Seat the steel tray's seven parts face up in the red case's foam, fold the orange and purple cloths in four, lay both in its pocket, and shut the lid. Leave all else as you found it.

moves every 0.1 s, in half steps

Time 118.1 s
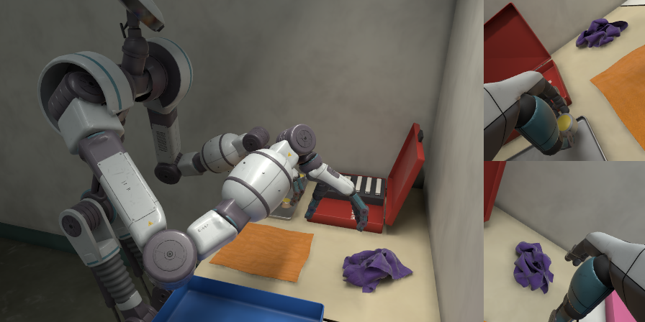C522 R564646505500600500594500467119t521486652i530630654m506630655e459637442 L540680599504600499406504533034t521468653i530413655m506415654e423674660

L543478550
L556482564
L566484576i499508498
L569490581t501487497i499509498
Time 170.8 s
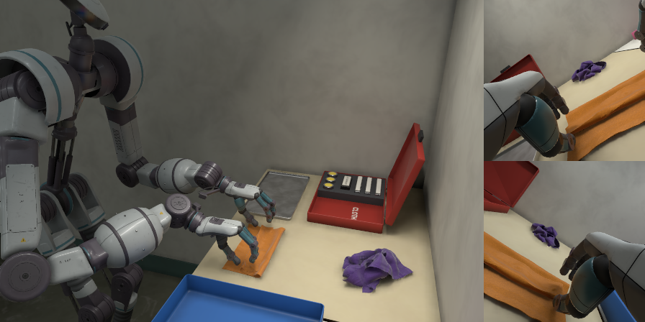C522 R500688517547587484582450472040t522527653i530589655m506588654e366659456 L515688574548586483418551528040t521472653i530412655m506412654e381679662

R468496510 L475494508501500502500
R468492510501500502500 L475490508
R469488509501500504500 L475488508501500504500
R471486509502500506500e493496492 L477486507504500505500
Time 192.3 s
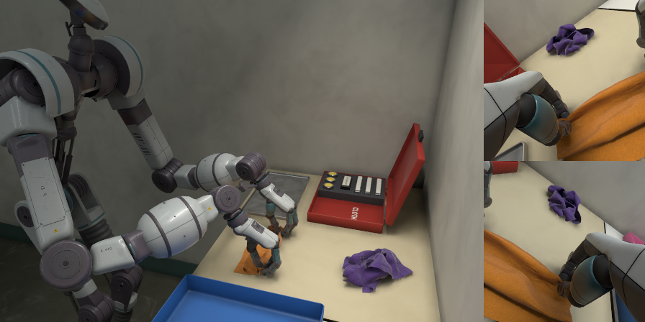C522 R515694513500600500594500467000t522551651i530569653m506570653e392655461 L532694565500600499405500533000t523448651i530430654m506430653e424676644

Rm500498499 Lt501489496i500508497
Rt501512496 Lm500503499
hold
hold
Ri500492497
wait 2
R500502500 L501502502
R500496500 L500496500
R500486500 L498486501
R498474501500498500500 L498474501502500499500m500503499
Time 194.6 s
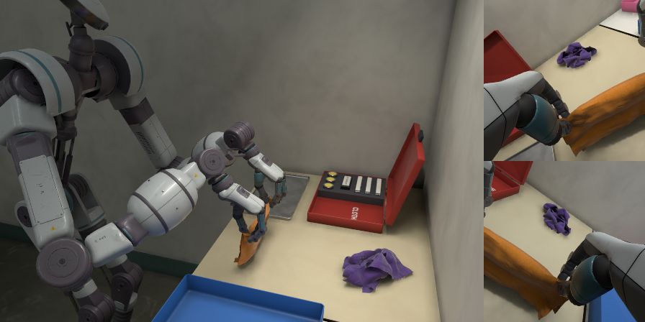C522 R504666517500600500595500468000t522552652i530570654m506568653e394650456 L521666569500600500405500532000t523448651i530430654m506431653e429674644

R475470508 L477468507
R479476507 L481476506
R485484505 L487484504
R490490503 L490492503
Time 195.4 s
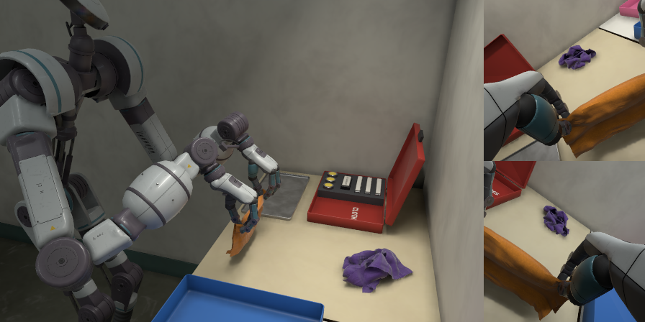C522 R499660519500600500595500467000t522552652i529570654m506568653e394650456 L516660571500600501405499532000t523448651i530430654m506431653e429674645

hold
hold
hold
hold
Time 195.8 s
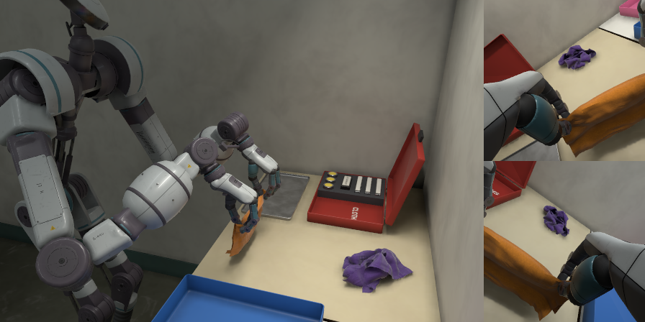C522 R499660519500600500595500467000t522552652i529570654m506568653e394650456 L516660571499600501405499532000t523448651i530430654m506431653e429674644

hold
hold
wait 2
R502504499e498494494 L502504499
R504508499e498496494 L504508499
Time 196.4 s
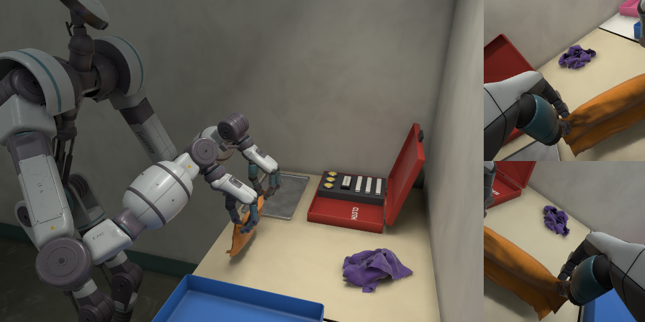C522 R499661519500600500595500467000t522552652i529570654m506568653e394650456 L517660570499600501405499532000t523448651i530430654m506431653e429674645

R507514496 L508514498
R509522495 L511522496
R515528493 L517528495
R521534493 L521534493
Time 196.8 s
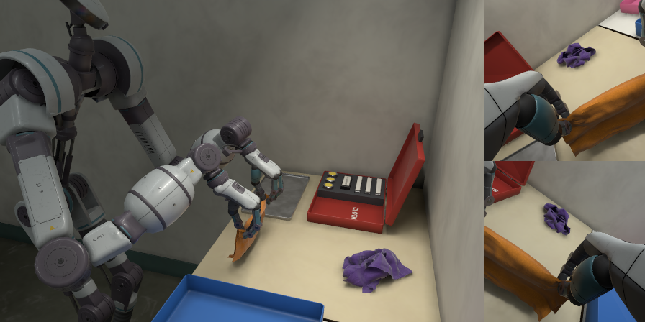C522 R501665518499600500595501468000t522552652i529570654m506568653e393650456 L519665570499600501405499532000t523448651i530430654m506431653e428674645

R525536492 L523538493
R527536492 L525536492
R527534492 L529534491
R529534491 L531534491
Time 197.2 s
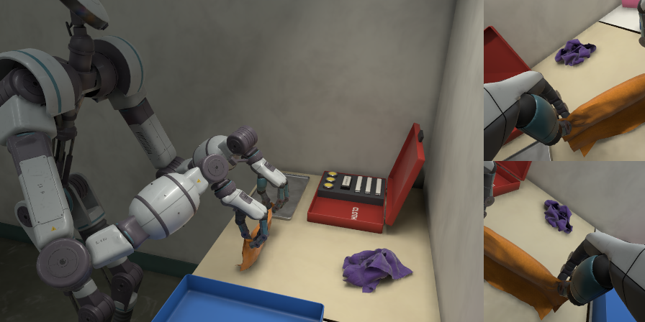C522 R507672516499600500595501467000t522552652i529570654m506568653e393651457 L525672568499600501405499532000t523448651i530430654m506431653e428675644

R531532491 L531532491
R532532490 L531532491
R532530490 L532532490
R532532488e507498502 L532532490
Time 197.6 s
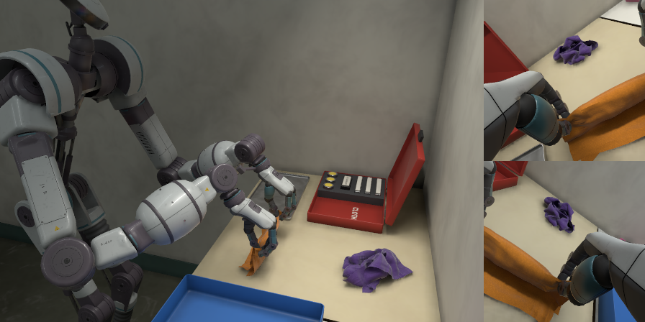C522 R513679514499600500595501468000t522552652i529570654m506568653e395652459 L531679566499600501405499532000t523448651i530430654m506431653e430674642

R532532488 L532530488
R532530488 L532528488
R532528490 L532530488
R534528489 L532530490
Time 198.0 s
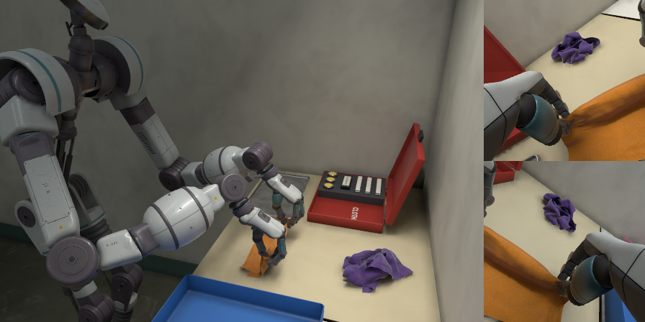C522 R520685511499600500595501467000t522552652i529570654m506568653e397652460 L538685563499600501405499532000t523448651i530430654m506431653e432674640

R534528489 L532530490
R532528490 L532528490
R526524490 L527524492
R520518492 L521518493
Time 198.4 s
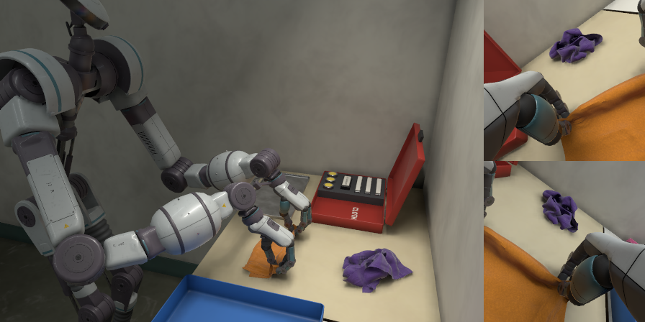C522 R526690509499600500595501467000t522552652i529570654m506568653e400652463 L544690561499600501405499533000t523448651i530430654m506431653e435673637

R513512496 L513512496
R508508498 L508508498
L504504499
hold
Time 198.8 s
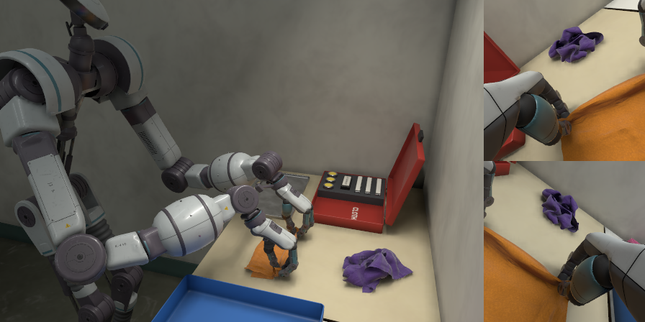C522 R527692509499600500595501467000t522552652i529570654m506568653e401652464 L545692561499600501405499532000t523448651i530430654m506431653e435672636

R500500500
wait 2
R504500499t501509497i500493498m501500500 L502500499t500492497i500507498m500501499
R506500498t500497500i500502500m500507501 L506500498t499503500i500498499m500494500
R508500498t500484502i500512501m500514502 L508500498t499516502i500489501m500486501
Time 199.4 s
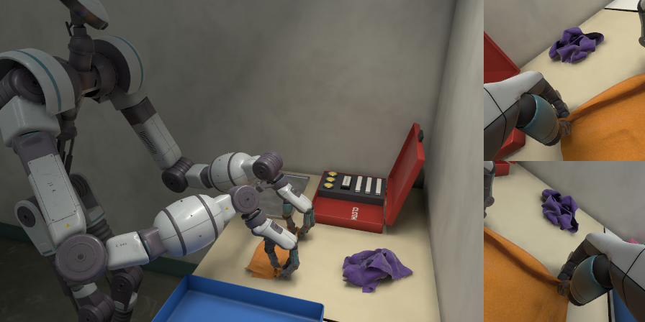C522 R528692509499600500595500468000t522551652i530571654m506572653e401652464 L546692560499600501405499532000t522449651i530429653m506428653e436672636

R508500498t500479502i500515501m500515502 L508500498t499521502i500485501m500485501
R508500498i500513501m500511501 L506500498t499519502m500489501
R508500498m500505500 L506498498t500509501
R506500498 L508500498t500503500
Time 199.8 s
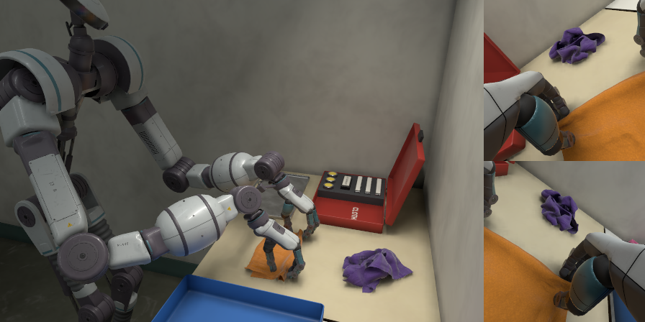C522 R530692508499600500595501467034t522531654i530585655m506585655e402652464 L547692560499600501405499532034t521469653i530415655m506415654e437672636

R506500498 L508500498
R508500498 L508500498
R508500498 L506500498
L504500499
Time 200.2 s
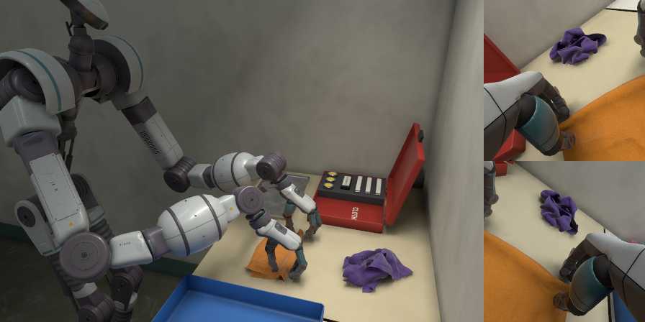C522 R531692508499600500595501468034t522531654i530586655m506585655e403651465 L549692560499600501405499532034t522469653i530414655m506415654e438671635

hold
hold
R501496497m500501500e502494493 L502496499t500502500i500498500m500498500
R503492497t500496500i500504500m500504500 L504492499t500505500i500495500m500494500
R509484495t500492500i500507500m500508500 L508484498t500508500i500493500m500492500
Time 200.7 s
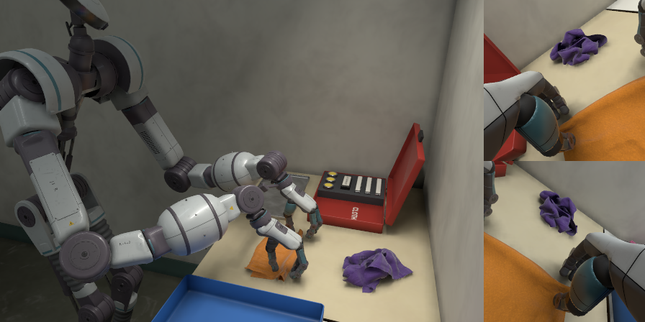C522 R531691507500600500595500467038t522529654i530587655m506588655e404650464 L549691559500600501405499532040t521472653i530411655m506411654e438671635

R511478495i500507500 L510480497
R510472493 L512472498
R506472494 L510470499
R502472493500498500500 L506472500500502500500
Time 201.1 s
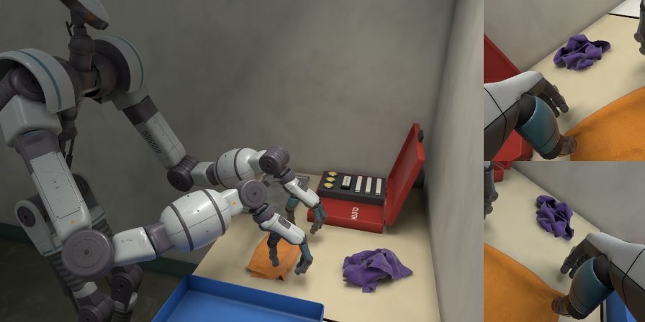C522 R533685506499600500595501468050t522523654i530593655m506593655e406649463 L551685559499600501405499533050t521477653i530407655m505407654e441669634

R498472494500494500500 L503474503500504500500
R494474495500490500500 L501474504500508500500
R491476499500488500500 L501474504500512500500
R489476499500484500500 L501476504500516500500
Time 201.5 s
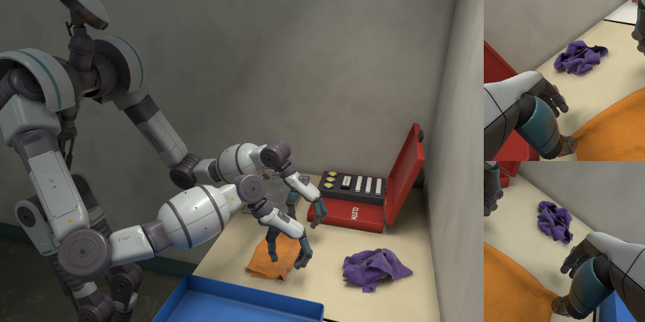C522 R532680505500600500597500474050t522523654i530593655m506593655e405647460 L552680560500600501408499539050t521477653i530407655m505407654e444668635

R487478500500480500500 L502478506498520501500
R485478498500476500500 L500480506498524501500
R479482500502474499500e483480465 L500480506500526500500
R476482503502470499500 L500480508500530500500
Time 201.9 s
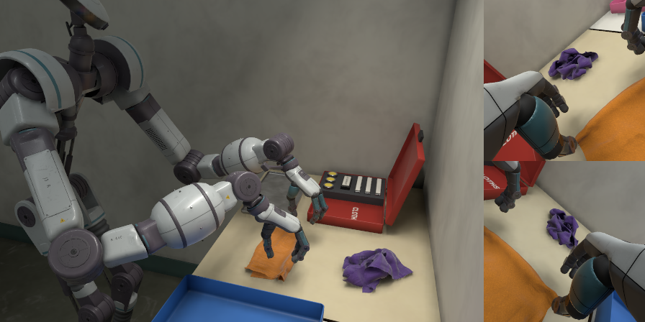C522 R528676505500600500600500491050t522523654i530593655m506593655e403644455 L552676561500600501416500554050t521477653i530407655m506407654e447666639

R473486502502468499500 L499482509498532501500
R470488503500466500500 L497488509498534501500
R466490504502464499500 L499492509498536501500
R468492504503468501500 L498494507498532501500
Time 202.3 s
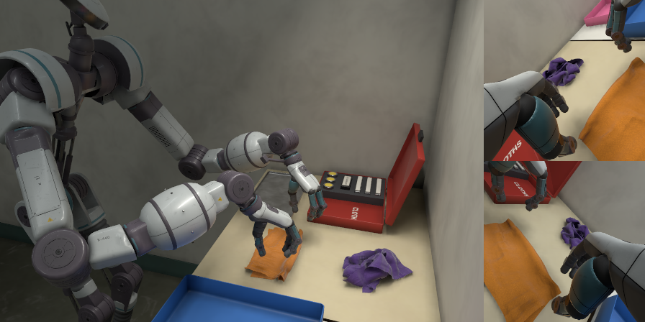C522 R522673506501600500599499515050t522523654i530593655m506593655e398640448 L551674563500600500431500573050t521477653i530407655m506407654e451662645

R472496504503472501500 L498496507498528501500
R480498504501480502500 L497498505498520501500
R488500502500488500500 L499498504500512500500
R494500502
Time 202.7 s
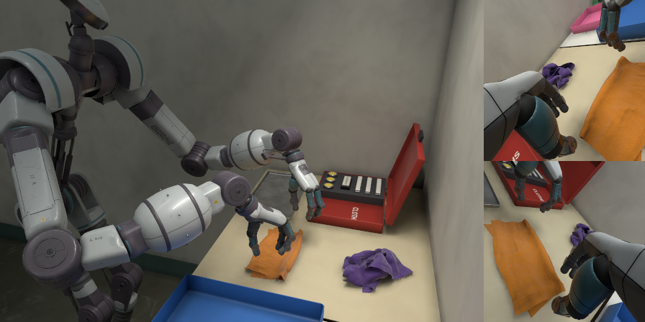C522 R519673507501600500596499527050t522523654i530593655m506593655e395638444 L551673563501600500441500581050t521477653i530407655m506407654e453660648

L500500500
hold
hold
R499500504500496500500t500498500i500502500m500501500 L499500496500504500500t500502500i500498500m500498500
R497500509500492500500m500502500 L500500492499508503500
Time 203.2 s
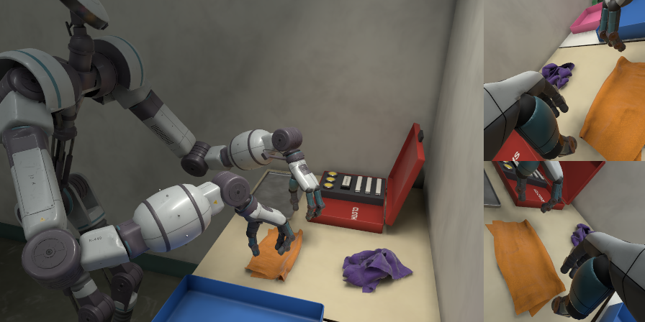C522 R518673507501600500596499528050t522523654i530593655m506594655e395638444 L551673563501600500441500581050t521478653i530407655m506406654e454660648

R496500520497486499500 L497500484499514503500
R492502530496478499500 L495502476499522503500
R492502540496470499500 L492502469499530503500
R488504543495466497500 L493502464499534503500
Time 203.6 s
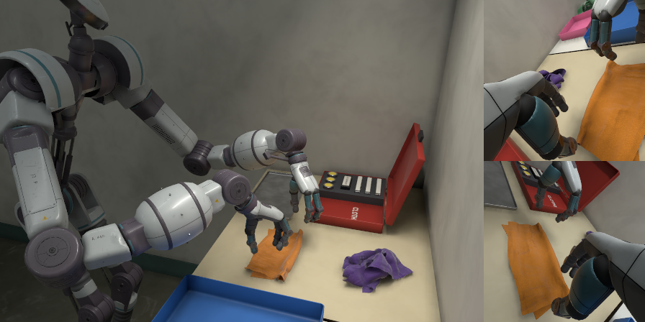C522 R517673513502600497591500542054t522521654i530595655m506595655e397637444 L550673559499600500454500589053t521479653i530405655m505405654e457658647

R490506547497464497500 L492506461497536505500
R490508549497464497500 L489508459497536505500
R496506547497464497500 L489508459499536504500
R498510547495464497500 L489510457499536503500
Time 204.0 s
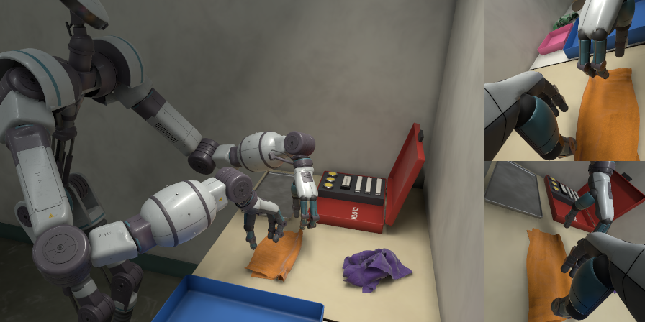C522 R515675523505600495577499563054t522521654i530595655m506595655e400636446 L547675551496600499478500597053t521479653i530405655m505405654e463654642

R501512544497464499500 L487512458499536503500
R503514543497466499500 L485516459499534503500
R506516540499466498500 L488516460498532501500
R509522541499468498500 L488520460500532500500
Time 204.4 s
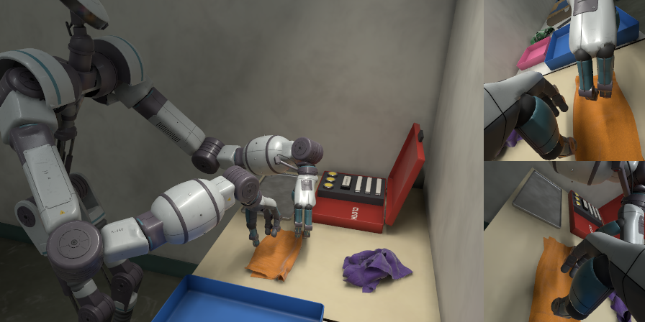C522 R516677531508600494560500580054t522521654i530595655m506595655e406635449 L545678543495600500502500600053t521479653i530405655m505405654e467651635

R509532537499468498500 L486530460500532500500
R511540534499470498500e528502523 L484538463500530500500
R509546529499476498500 L484544469501524502500
R508540525499482498500 L485538473500520500500
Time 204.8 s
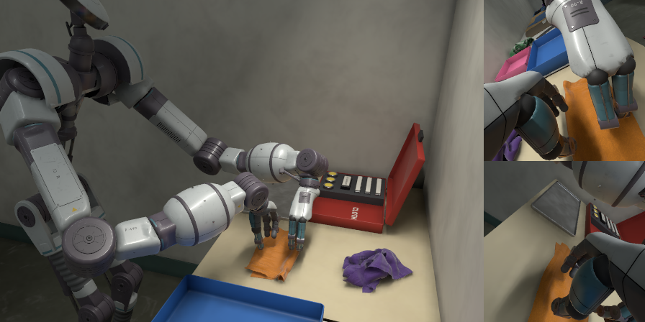C522 R518685538510599495542500591054t522521654i530595655m506595655e412636454 L541685535494600501523500597053t521479653i530405655m505405654e469649628

R505528517500486500500 L490526482500512500500
R502518508500492500500 L493516490500508500500
R501506504 L497506497
hold
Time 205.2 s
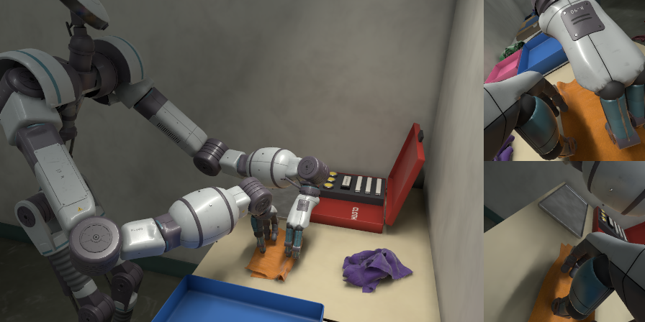C522 R519689541511599496536500593054t522521654i530595655m506595655e413637456 L540689533495600502529500596053t521479653i530405655m505405654e470649625

hold
R500500500
hold
R500504500 L500502500
R500506500501500504500 L498506501499500498500
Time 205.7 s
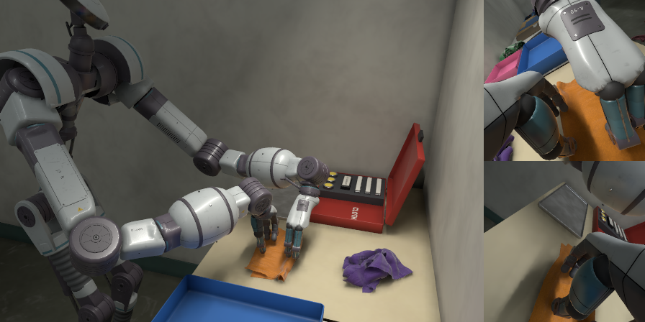C522 R519690541511599496536500593054t522521654i530595655m506595655e413637457 L540689533495600502529500596053t521479653i530405655m505405654e470649625

R500510500502500506500 L496512501499500496500
R502510499505500509500 L494514502496500495500
R502512499505500509500 L494514502
R502510499502500508500 L496512501499500496500
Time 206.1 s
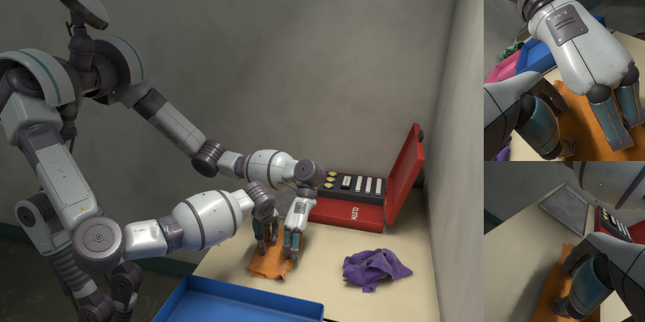C522 R519692541505600499536499593054t522521654i530595655m506595655e414638458 L539692533497600500529501596053t521479653i530405655m505405654e468651627

R500508500 L498508501
R500504500501500502500
hold
hold
hold
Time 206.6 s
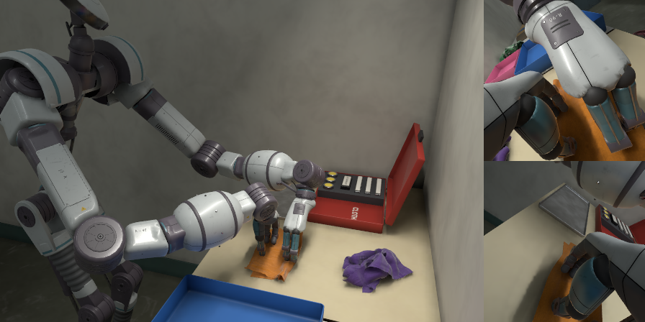C522 R519692541504600499536500593054t522521654i530595655m506595655e415638459 L539692533498600500529500596053t521479653i530405655m505405654e467651627

R500502500 L500504500
R500506500 L500506500
R500508500 L500508500
R500508500 L500506500
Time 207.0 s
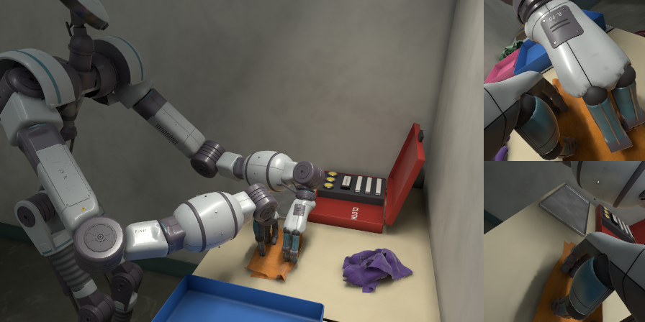C522 R519693541504600499536500593054t522521654i530595655m506595655e415638459 L539693533498600500529500596053t521479653i530405655m505405654e467652627

R500508500 L500506500
Rt500502500i500498500m500498500 L500508500t500498500i500501500m500502500
L500510500t500496500i500502500m500501500
Lt501491499i500505499m500503499
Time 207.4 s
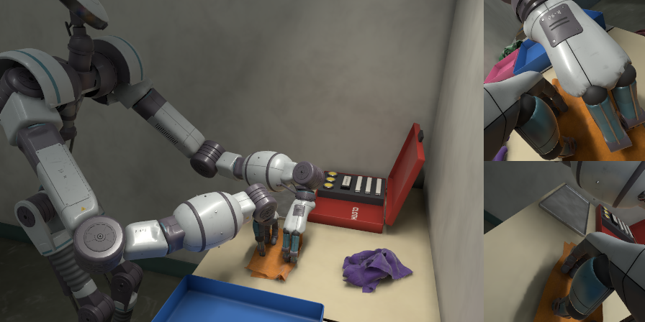C522 R519693541504600499536499593052t521521654i530594655m506594655e415638459 L539694533499600500529500596052t521478653i530406655m505406654e467651627

Rt500503500 L500508500t501485498i499508499m500504499
Ri500497500m500498500 Lt501484498i499509499m500505499
Rt501505499 Lt501486498i500509499m500505500
Rt501512498i500493499m500496499 Lt501493499m500504500
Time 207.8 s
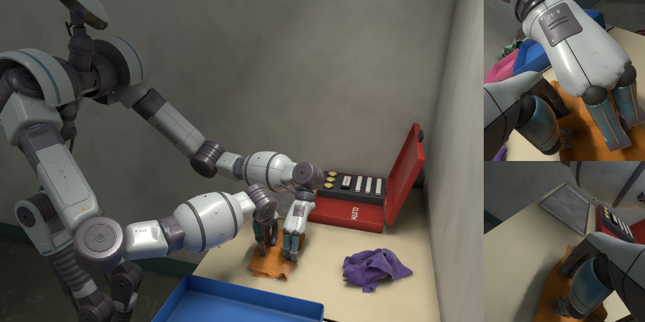C522 R519693541504600499536499593047t521524653i529592655m506592655e415638459 L539694533499600500529500596027t522462651i530417653m506411653e467652627

Rt501518497i500489498m500494499 Lt500499500i500502500m500503500
R501506497t501515497i500489498 Lt500502501
Rt501511498i500492499m500495499 Lt500505502i500498501m500500501
Rt500502500i500497500m500497500 Lt499509502i500495501m500498501
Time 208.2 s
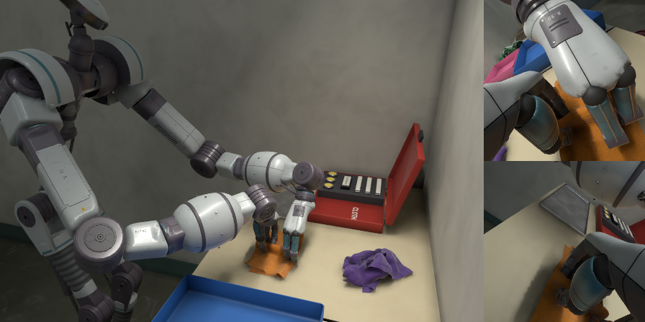C522 R519694541504600499536499593022t523541650i529581653m506585653e415639459 L539694533499600500529500596026t522462651i530417654m506413653e467652627

Rt499498501i500500501 Lt499512502i500493501m500497501
R500506500t499495502 Lt499511502i500494501
Rm500499501 Lt500511502i500495501m500498501
Rt500496501i500502501 Lt500509501
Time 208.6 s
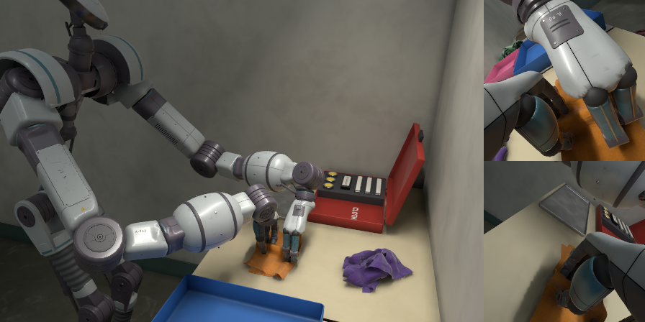C522 R519694541504600499536499593024t522537652i529580653m506584654e415639459 L539694533499600500529500596040t521471653i530410655m506411654e467652627

R501508497m500499500 Lt500508501
Rm500499500 Lt500502500i500502500m500502500
Rt500497501i501503501m500501500 Lt500499500m500501500
Rt500494501i501505501m500503500 Lt501492499i500505499m500502499
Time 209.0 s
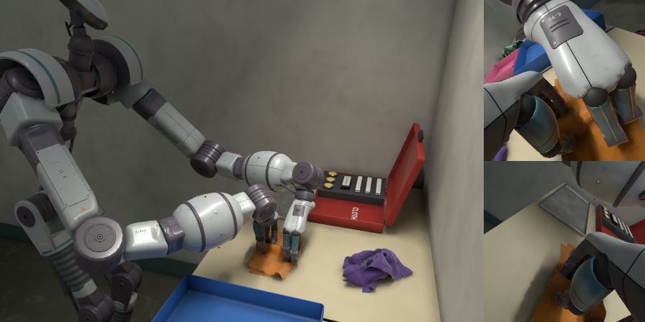C522 R519694541504600499536499593026t522536652i530580654m506584654e415639459 L539694533499600500529500596042t521474653i530411655m506411655e467652627

Rt500493501i500507501m500504500 Lt501487498i500508498m500503499
R499506498t500493501i500507501 Lt502485497i500509498m500504499
Rt500493501i500507501 L500506500t501490498i500505499
Rt500496501i500504501m500499500 Lt501494499i500503500m500503500
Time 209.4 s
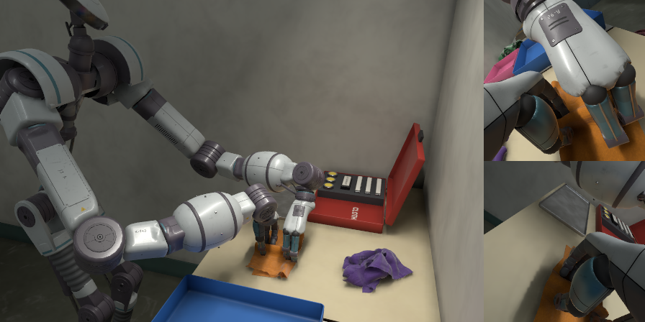C522 R519693541504600499536499593036t521530653i530586654m506587654e415638459 L538694533499600500529500596021t522460651i530420653m506416653e467652627

L500506500t500498500
Rt500503500i500500501m500499500 Lt500501501
Rt501508499i500496500m500499500 Lt499503502i500499501
Rt501511498i500494499m500498500 L503508501t499504502
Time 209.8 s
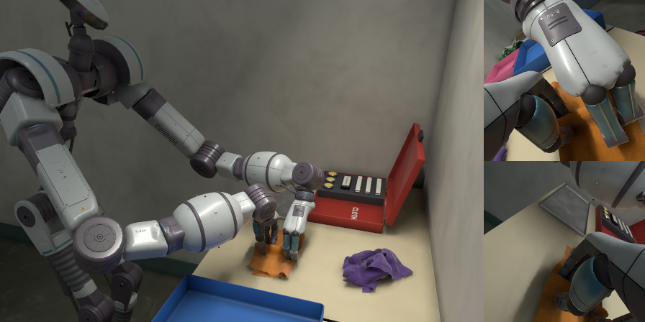C522 R519693541504600499536499593032t522533653i530585655m506586654e415638459 L538694533499600500529501596020t522459651i530420654m506417653e466652627

Rt501508499i500495499 Lm500501501
Rt500505499i500496499m500498499
Rt500503500m500498500 Lt499505501i500499500
R502508499t500504499i500497499m500498499 L500508500t499505501
Rt500509498i500494499m500496500 Lt499506501i500498500
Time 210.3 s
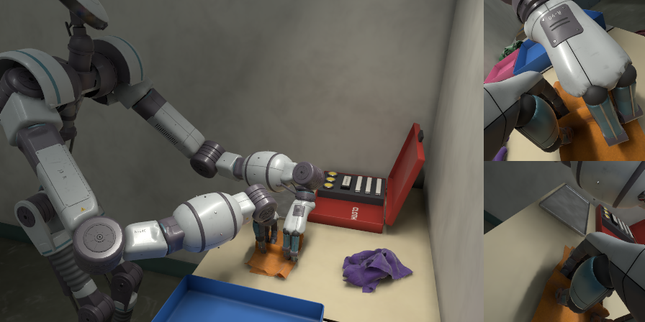C522 R519694541504600499536499593021t522540652i529580653m506583654e415639459 L539694533499600500529500596021t522461652i530420654m506418654e467652627

Rt501511497i500492498m500495499 L501508502t500503501i500500501m500501500
Lt500501500
Rt501506498i500495499m500496499 Lt501494499i500505499m500502499
R501506497t500502500i500498500m500498500 Lt501487497i500509497m500505499
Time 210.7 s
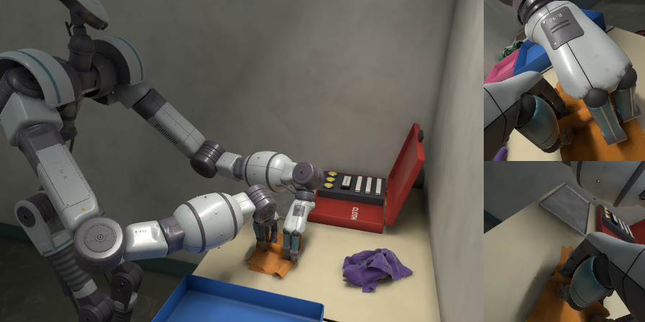C522 R519694541504600499536499593006t523549650i529573652m506578653e415639459 L539694533499600500529500596021t522461652i530420654m506419654e467652627

Rt500500501i500500501 Lt501487497
Rt499497501i500501501m500501501 Lt501492498
R499508498t499496502i500502502 Lt500499500i500500501
Ri500503502 Lt499504502i500498502
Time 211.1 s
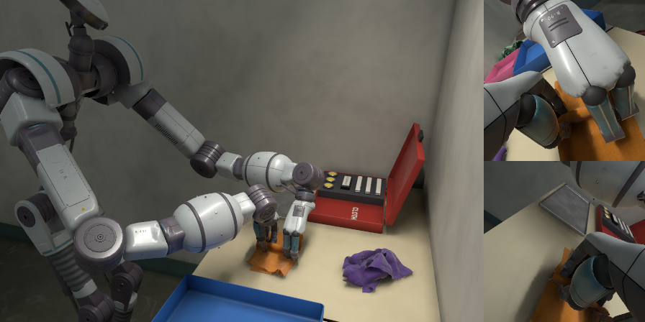C522 R519694541504600499536499593008t522546651i529572653m506577653e415639459 L539694533499600500529500596004t523450650i530427653m506424653e466652627

Rt500496502 L500508500t499506502i500497501m500499501
R501508497m500500501 Li500497501
Rt500497501 Lt500505502m500500501
Lt500505502i500498501
Li500498501m500499501
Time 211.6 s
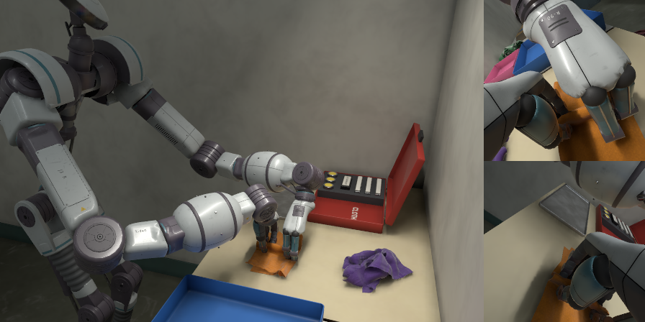C522 R519694541504600499536499593010t522545652i529573653m506577654e415639459 L538694533499600500529500596009t522454652i530425654m506424654e466652627

Rt500496501 Lt500506502i500498501
Rm500499500 L503508501t499506502m500500501
R502508499t500495501 Lt499507502i500499501
Rt500498501 Lt500504502
Rt500500501 Lt500502501
R499508498t501507498i500498499m500498499 Lt500495499i500503499m500502499
Rt501513496i500493498m500495498 L501508502t501489497i500508498m500505499
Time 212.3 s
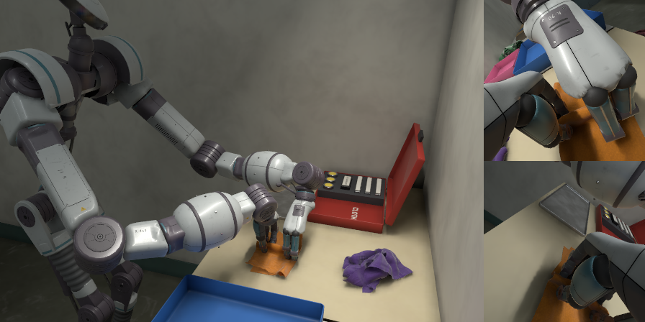C522 R519694541504600499536500593007t522546652i529573653m506575654e415638459 L539694533499600500529500596008t522454652i529426654m506425654e467652627

Rt502515495i500491497m500494498 Lt501487496i500509497m500506498
Rm500496499 Lt501488496i500508497
R501506497 Lt501489496i500507497m500504498
Lm500503499
Rt501511496m500497499 L500508500
R499508498i500493498
Li500508498
